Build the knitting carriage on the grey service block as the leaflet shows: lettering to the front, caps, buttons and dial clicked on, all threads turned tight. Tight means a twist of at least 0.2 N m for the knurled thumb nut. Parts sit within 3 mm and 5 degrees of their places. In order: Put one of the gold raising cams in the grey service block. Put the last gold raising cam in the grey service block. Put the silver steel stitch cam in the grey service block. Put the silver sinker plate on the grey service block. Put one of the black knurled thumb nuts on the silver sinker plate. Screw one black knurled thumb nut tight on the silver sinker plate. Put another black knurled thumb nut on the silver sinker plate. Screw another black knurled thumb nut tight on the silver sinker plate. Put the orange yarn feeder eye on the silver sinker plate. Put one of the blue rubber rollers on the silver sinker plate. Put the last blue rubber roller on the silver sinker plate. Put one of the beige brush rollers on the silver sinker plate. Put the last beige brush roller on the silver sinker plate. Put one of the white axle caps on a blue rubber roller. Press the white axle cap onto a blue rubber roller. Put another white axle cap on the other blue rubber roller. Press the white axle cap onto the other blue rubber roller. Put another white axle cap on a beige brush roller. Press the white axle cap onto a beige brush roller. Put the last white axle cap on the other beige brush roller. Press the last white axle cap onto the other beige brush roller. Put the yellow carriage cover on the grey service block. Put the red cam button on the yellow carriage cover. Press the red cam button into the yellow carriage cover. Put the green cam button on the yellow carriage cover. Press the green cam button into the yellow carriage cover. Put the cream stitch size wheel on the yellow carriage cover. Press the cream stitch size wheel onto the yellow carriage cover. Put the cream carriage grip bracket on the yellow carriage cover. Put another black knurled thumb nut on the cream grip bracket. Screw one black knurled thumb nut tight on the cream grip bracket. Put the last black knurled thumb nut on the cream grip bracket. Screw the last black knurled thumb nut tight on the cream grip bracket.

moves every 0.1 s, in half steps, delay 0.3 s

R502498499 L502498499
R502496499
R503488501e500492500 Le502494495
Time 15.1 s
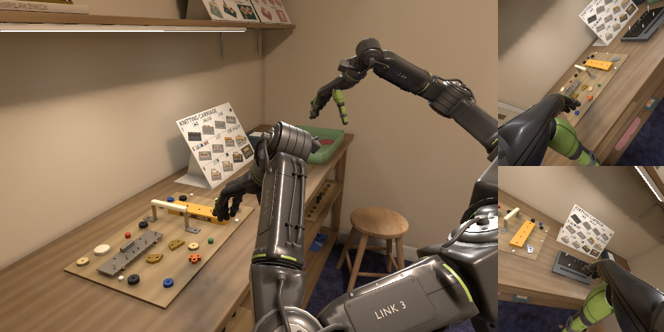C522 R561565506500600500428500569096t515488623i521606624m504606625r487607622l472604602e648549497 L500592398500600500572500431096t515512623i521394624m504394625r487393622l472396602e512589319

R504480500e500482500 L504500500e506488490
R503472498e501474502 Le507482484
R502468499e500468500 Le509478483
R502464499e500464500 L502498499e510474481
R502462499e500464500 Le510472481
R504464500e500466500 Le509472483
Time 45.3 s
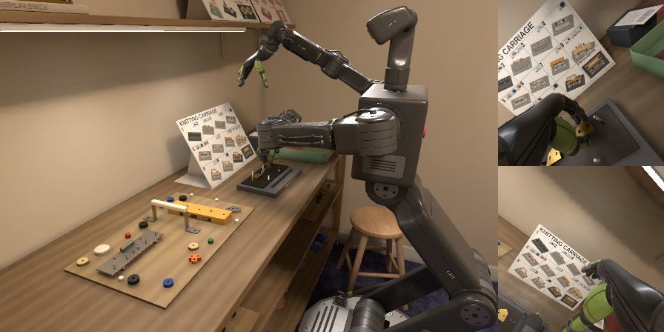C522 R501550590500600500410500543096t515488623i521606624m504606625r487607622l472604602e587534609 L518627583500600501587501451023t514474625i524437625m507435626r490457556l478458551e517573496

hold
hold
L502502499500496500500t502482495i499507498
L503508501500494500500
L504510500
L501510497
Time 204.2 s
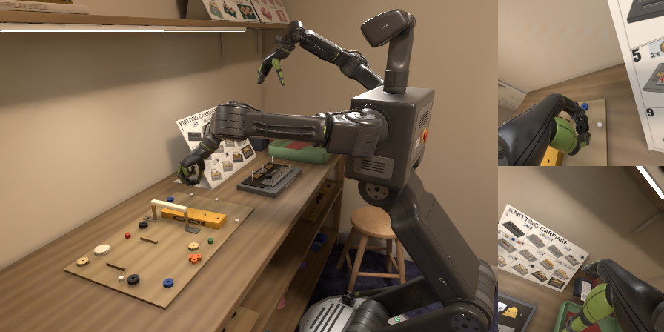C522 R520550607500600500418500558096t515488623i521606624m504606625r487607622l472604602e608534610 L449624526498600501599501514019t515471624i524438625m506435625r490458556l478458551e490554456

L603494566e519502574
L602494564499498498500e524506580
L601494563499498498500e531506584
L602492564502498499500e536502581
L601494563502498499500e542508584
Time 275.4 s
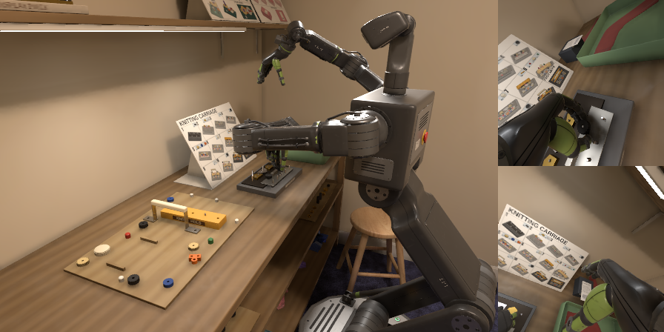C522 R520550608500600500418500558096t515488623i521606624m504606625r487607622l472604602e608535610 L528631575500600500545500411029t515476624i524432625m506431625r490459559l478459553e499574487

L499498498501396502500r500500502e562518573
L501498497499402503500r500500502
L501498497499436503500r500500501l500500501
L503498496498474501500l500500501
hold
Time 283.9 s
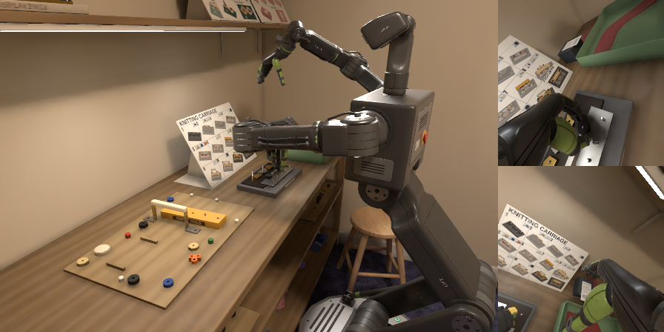C522 R520550608500600500418500558096t515488623i521606624m504606625r487607622l472604602e608535610 L528631575500600500540500409022t516473624i524435625m506436625r490459556l478458551e499573487

L501498497500494500500r500501506l501502505
L501496497500458500500r500501505l501502505
L500494500500420500500l500501502
L501494502500402500500r500500502l500500502e545510569
L502496499498396501500r500500502l500500502
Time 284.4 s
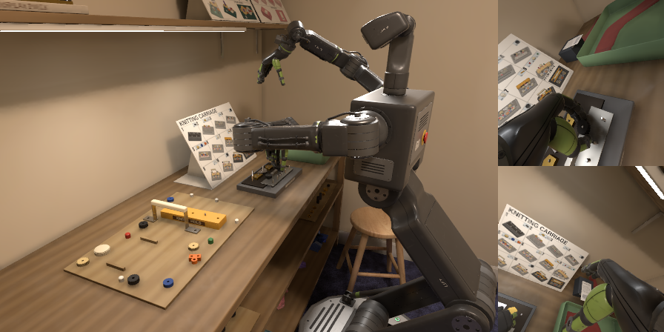C522 R520550608500600500418500558096t515488623i521606624m504606625r487607622l472604602e608535610 L528631575500600500546500411029t515476624i524431625m506431625r490460560l479460555e499573487

L499496498499396503500r500500502
L499498498499404503500r500500502l500500502
L500498496498440501500r500500502
L503498496500478500500r500500502
hold
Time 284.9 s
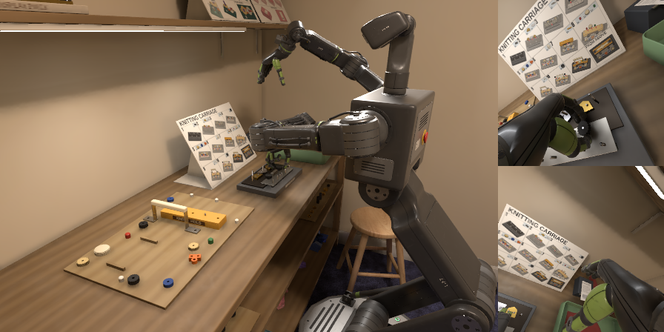C522 R521550608500600500418500558096t515488623i521606624m504606625r487607622l472604602e608535610 L528631576500600500598500482029t515476624i524431625m506431625r490460564l479461558e511578504

hold
L501498497t500496500i500504500m501505499
L499500498m501505499
L499502498m500505500
Lt499501500i500504500m500504500
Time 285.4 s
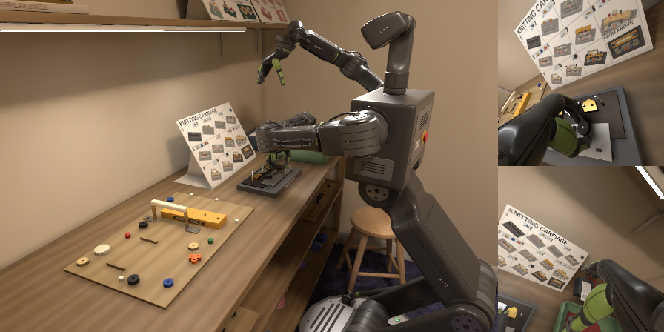C522 R520550607500600500418500558096t515488623i521606624m504606625r487607622l472604602e607535610 L528631575500600500600500500029t515476624i524431625m506431625r490460566l478461559e517580508

Li500504500m500499500
L501498497t499500500i500502500m500501500
Lt501486497i499503499m500505498r500500499l501500499
L503498496500504500500t502476493i498508497m499511496r500500497l501500497
L503498496500526500500t502478493e485488490
L501498497500548500500t503477492i498511496m499513495r500500497
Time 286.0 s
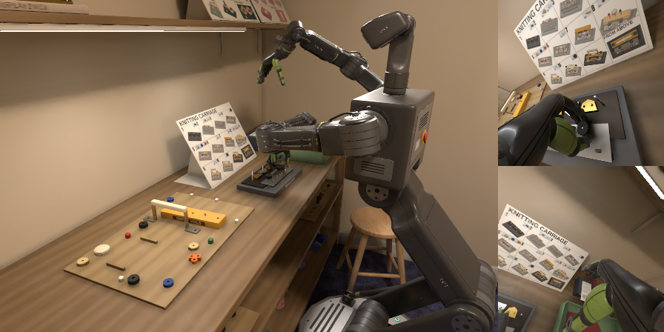C522 R520550608500600500418500558096t515488623i521606624m504606625r487607622l472604602e607535610 L528631575500600500600500500023t515474624i524437625m506436625r490460566l478461559e517581508

L500496496500558500500t503473490i498513495m500515494r500500497l501499498
L501496497502562499500t502473489i498514495m500514493l501499498
L501498497502562499500t501469487i498516494m500516493r500500497l500499498e464486460
L501496497500560500500i498516494r500500497l500500498
L501496497500560500500t500469487l500500498
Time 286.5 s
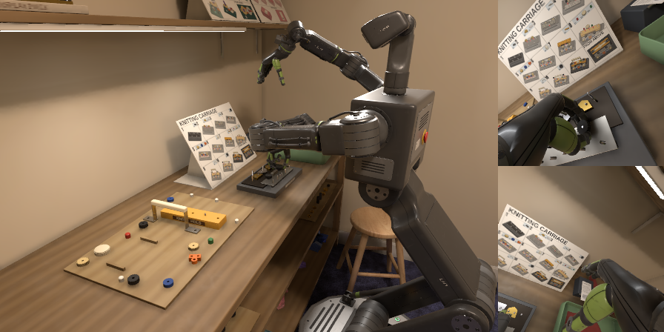C522 R520550608500600500418500558096t515488623i521606624m504606625r487607622l472604602e607535610 L528631575500600499594500465018t517470624i523437625m506438625r490460561l479460555e511578503

L501498497502560499500r500499498l500499498
L501498497502562499500t499471488i498515495m499515493r500499498e472484458
L501496497502556499500t499472489i498514495l500499499
L501496497502534499500r500499499l500499499
L501496497500512500500
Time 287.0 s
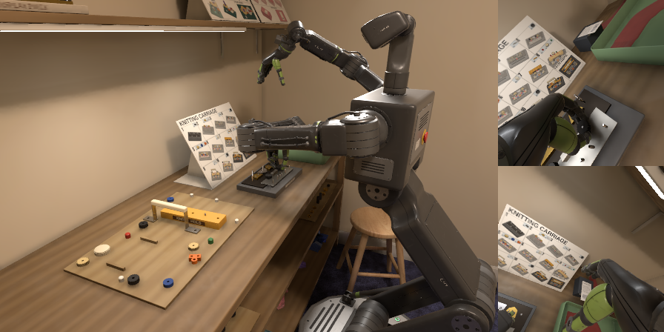C522 R520550608500600500418500558096t515488623i521606624m504606625r487607622l472604602e608535610 L528631575500600500559500419018t516470624i523438625m506438625r490460558l479459552e502575492

L501496497500502500500t499473490m500514494r499499499
Lt499474491i498513496r499499499
Lt499475491
Li499512496m500514494r500498499
Lt499476491i499511496m500513494
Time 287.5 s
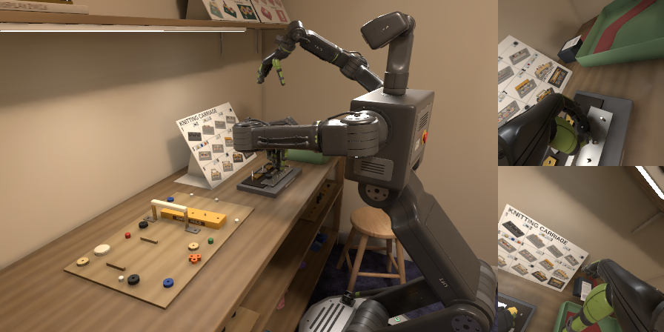C522 R520550608500600500418500558096t515488623i521606624m504606625r487607622l472604602e608535610 L528631575500600500540500408018t515470624i523438625m506437625r490458556l478458551e499573487

Lt499477492
Lt499478493i498510497m499512495
L500496496t500479493i498509497
hold
Lt500480493
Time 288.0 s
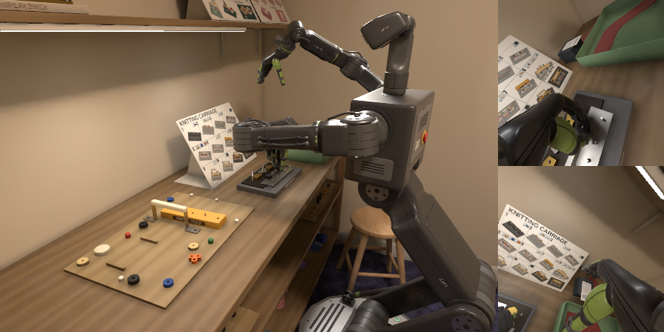C522 R520550608500600500418500558096t515488623i521606624m504606625r487607622l472604602e608535610 L528631575500600500541500409018t514471624i524438625m506437625r490457556l478458551e499573487

Lt500490497i499505498m500506497
Lt500500501i500501500m501500500
Lt500502500i500498500m500498500
Lt500504500i500496500m500496500
Lt500505500i500494500m500495500r500501502l500501501
L501498497t500504500i499495500r500504504l500500503
Lt500501500r500501505l500501503
Li500499500r500501503l501502506
L501498497500478500500r500500506
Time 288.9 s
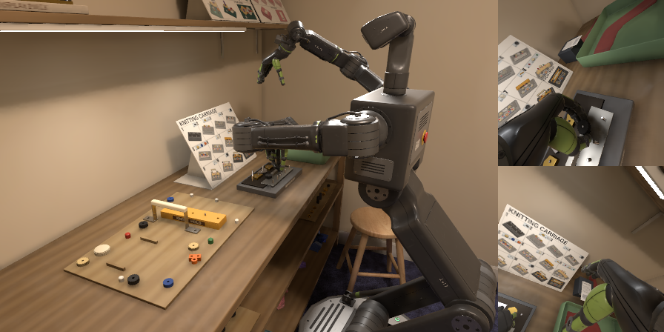C522 R520550608500600500418500558096t515488623i521606624m504606625r487607622l472604602e608535610 L528631575500600500541500409026t514475624i524433625m506433626r490457556l478458551e499573487

L501496497500436500500l500500503
L502494499500408500500r500501504l500500502e540514563
L501494502500400500500t501500500r500500502
L500498500498398501500t501500500
L501498497498398501500e564518570
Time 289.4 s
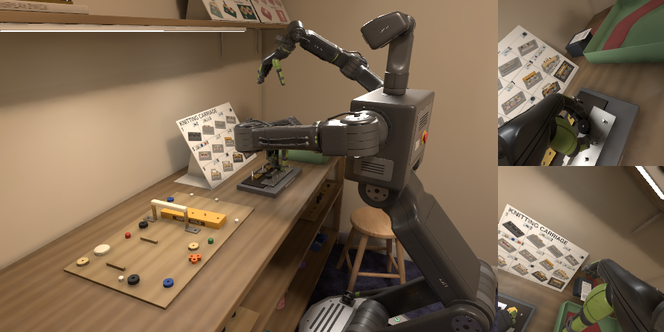C522 R520550608500600500418500558096t515488623i521606624m504606625r487607622l472604602e608535610 L528631575500600500560500420030t514476624i524430625m506430626r490460564l479460558e501575490

L501498497499420503500
L501496497499460503500
hold
hold
hold
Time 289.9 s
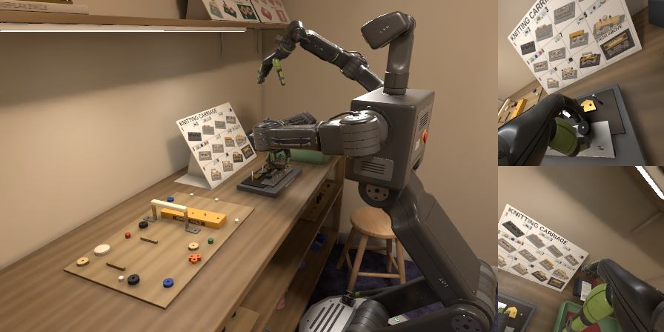C522 R521550608500600500418500558096t515488623i521606624m504606625r487607622l472604602e607535610 L528631575500600500600500495030t515476624i524430625m506430626r490460566l478460559e515579507

L501500497t500495500i500505500m500506499
L501502497
Lt500495500i500505500m500506500
Lt500501500i500505500m500505500
Lt501485496i499507498m500506498r500500499
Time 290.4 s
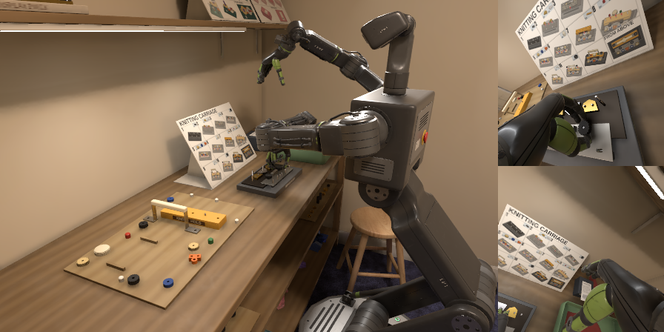C522 R520550608500600500418500558096t515488623i521606624m504606625r487607622l472604602e607535610 L528631575500600500600500500028t515475624i524431625m506431626r490460566l478460559e516579508

Lt503469488i497514495m500513493r500500497l501500498
Lt505459481i497517493m499517491
L501498497500504500500t505464484i497515494m499515492r500500497l501499497
L501498497500524500500t504471489i498513496m500512495r500500497
L498498497502548499500t503474491i498512496l500500498
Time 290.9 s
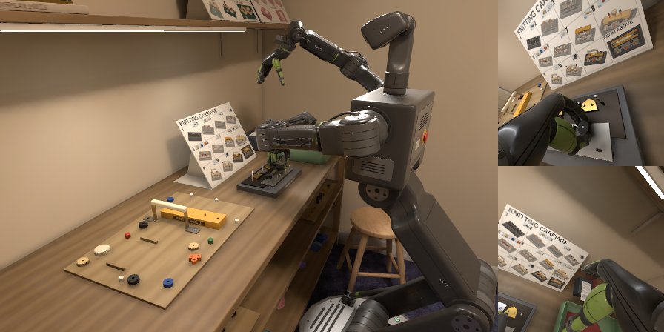C522 R520550608500600500418500558096t515488623i521606624m504606625r487607622l472604602e607535610 L528631575500600500600500499018t515471624i524437625m506438625r490460564l479460558e516580508

L499498498502560499500t502474490r500500497l500500498
L501498497500560500500t501475491i498512496m500510496l500500498e463482463
L502498499500562500500t500474491r500499497l500499498
L502498499500562500500t500473490i498513496m499511495r500499497l500499498
L502498499502562499500m499512495l500499498
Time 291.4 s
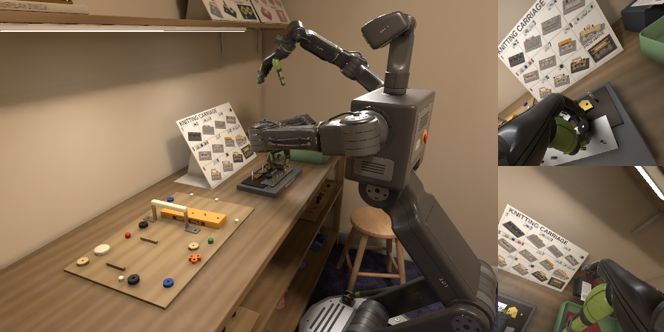C522 R520550607500600500418500558096t515488623i521606624m504606625r487607622l472604602e607535610 L528631575500600500594500465018t517470624i524437625m506438625r490460560l479460554e511578503

L502498499502562499500t499473490r500499498l500499498e472490458
L502498499502562499500t498474490m500511495
L503498498502556499500
L503498498502536499500t496476491m501509496r499498499
hold
